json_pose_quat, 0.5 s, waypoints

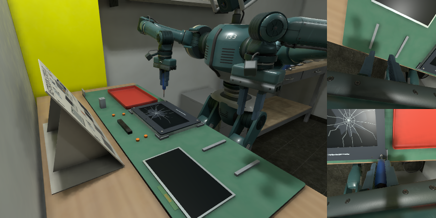R 349 -112 127, 1 0 -100, 19 -98 0, 17. L 398 378 181, 0 0 -100, 15 -99 0, 30. Base. Camera 834 639 392, -49 -77 -41, -84 53 2
{"right": {"position": [0.349, -0.112, 0.127], "rotation": [0.000, -0.995, -0.098, -0.003], "gripper": 0.017}, "left": {"position": [0.398, 0.378, 0.181], "rotation": [0.000, -0.997, -0.073, 0.001], "gripper": 0.030}, "base": [0.000, 0.000, 0.000]}

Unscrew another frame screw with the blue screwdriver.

{"right": {"position": [0.342, -0.112, 0.127], "rotation": [-0.001, -0.997, -0.078, 0.001], "gripper": 0.000}}
